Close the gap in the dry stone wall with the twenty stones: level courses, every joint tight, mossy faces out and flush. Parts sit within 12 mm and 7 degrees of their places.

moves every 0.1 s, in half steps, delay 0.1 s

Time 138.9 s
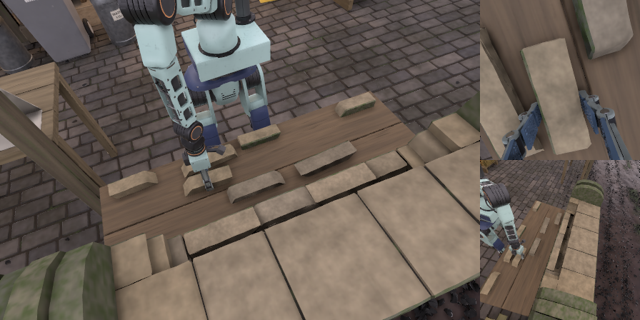C556 R447722385500600499528499404059e448565393

hold
hold
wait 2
R498476506
R499448504
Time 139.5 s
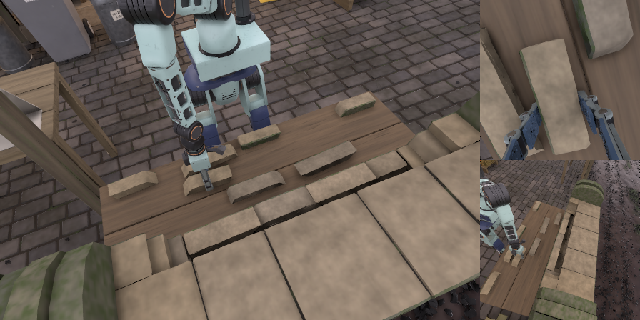C556 R447722386500600500528500404059e447565393

R501422498
R508404499
R531406494
R556418488
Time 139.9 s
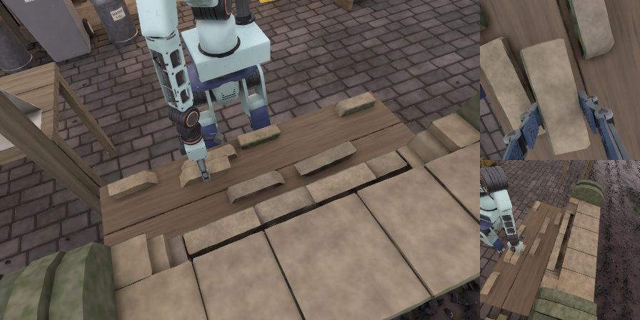C556 R448706386500600500527500404059e453552400

R581434482502498501500
R593444479
R599450479500498500500
R596452479
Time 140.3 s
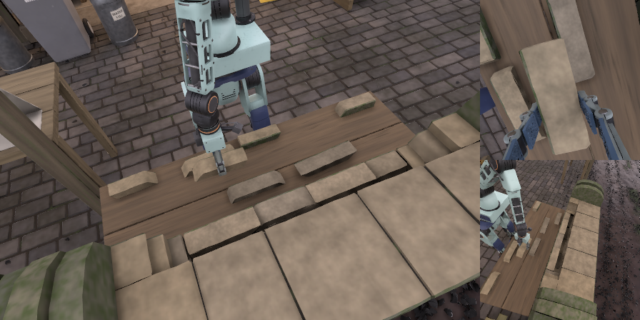C556 R466693382500600501528501404059e473540408

R599450479498498499500
R600450480498496499500
R597450480
R593450482500498500500
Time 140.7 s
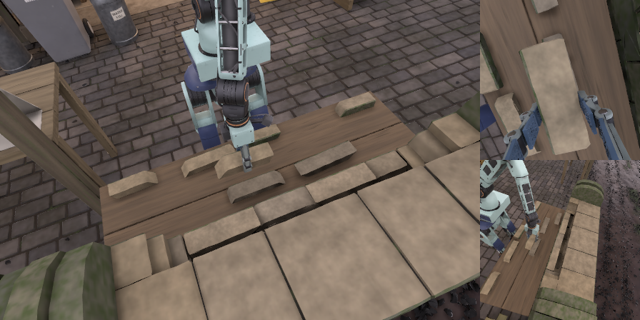C556 R487683378500600500529500404059e490536417

R596450482
R596452482500498500500
R595450481
R595450481498498499500
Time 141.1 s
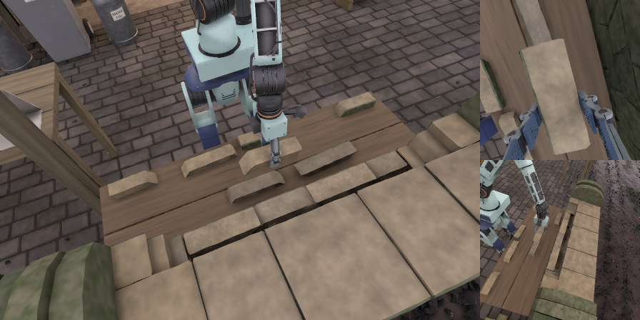C556 R508673374499600501530501405059e502534426

R596450482
R593452482498498499500
R595450481
R596450482500498497500
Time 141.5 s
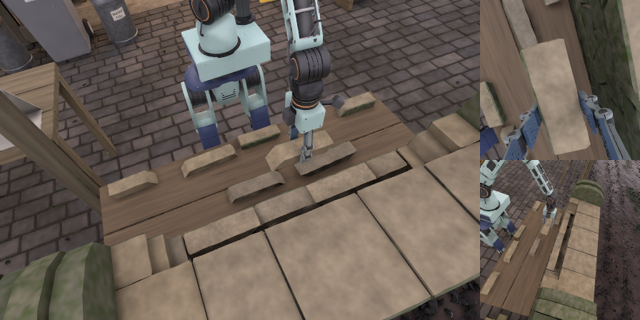C556 R529664370499600500531500405059e509534432

R596450482
R593450482498498499500
R595448481498498499500
R595450481
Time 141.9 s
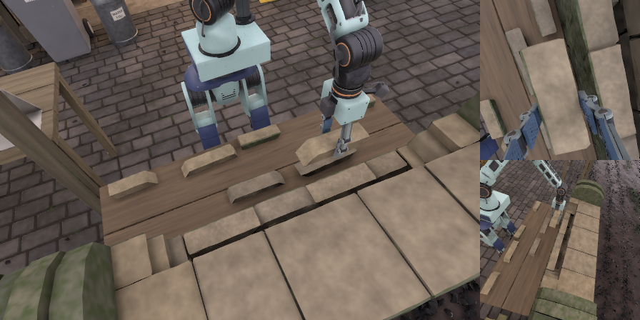C556 R550654366499600500533500405059e516538433

R596454476500498497500
R592458474
R587466467
R583474463498498499500
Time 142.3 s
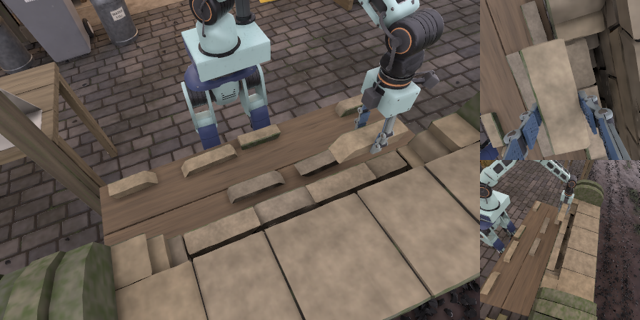C556 R570646361499600501533501406059e524546430

R566484465
R546490470
R524490483498500496500
hold
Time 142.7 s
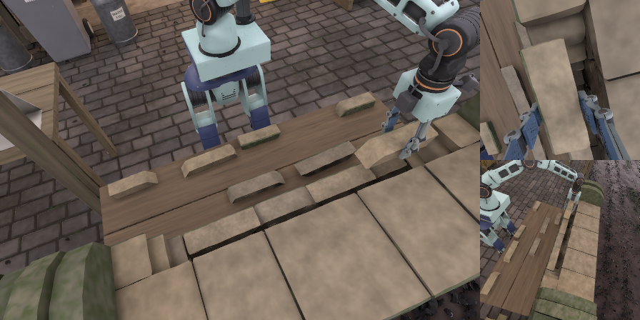C556 R583644354499600501534501406059e530559423

hold
hold
hold
hold
hold
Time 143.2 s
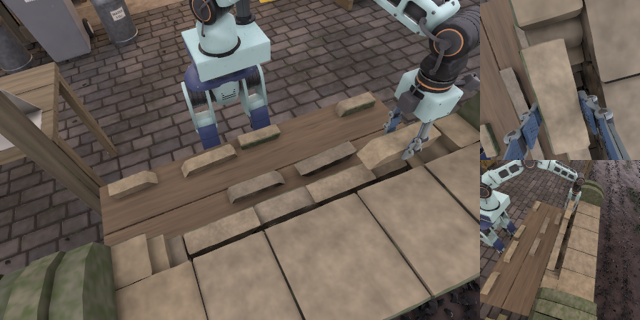C556 R583644354500600500534500406059e530560422

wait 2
R499506502
R499520502
R499534502
R500536500
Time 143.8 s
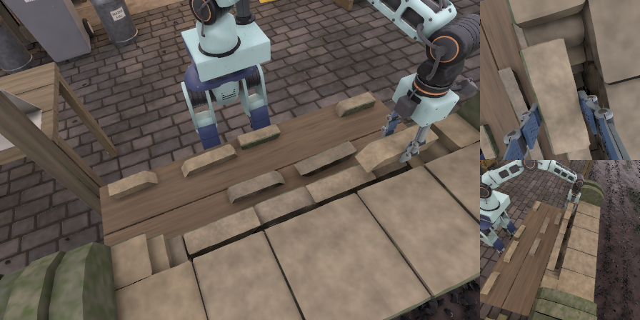C556 R583648354500600500534500406059e531560422

R499532502
R499526502
R499520502
R502514501
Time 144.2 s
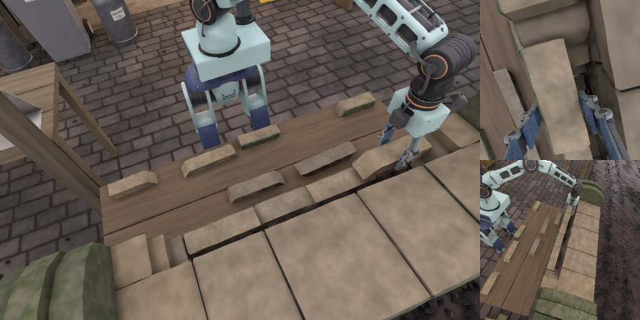C556 R583656354500600500534500406059e532563422

R500506500
R499504502500500500512
R499500502
hold
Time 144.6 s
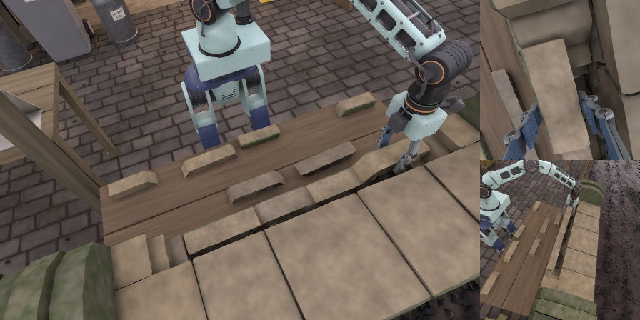C556 R583658354500600500534500406063e533564421

hold
hold
hold
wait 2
R500502500
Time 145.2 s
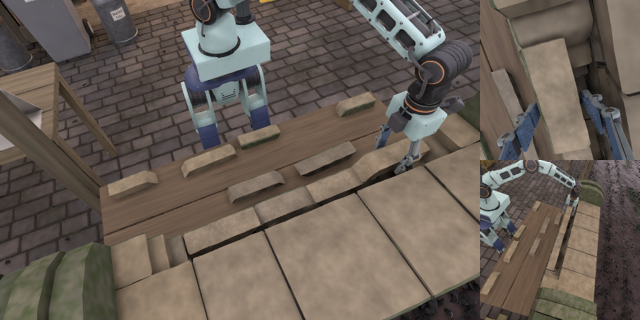C556 R583659354500600500534500406071e533564421

hold
hold
hold
R500476500
R500452503
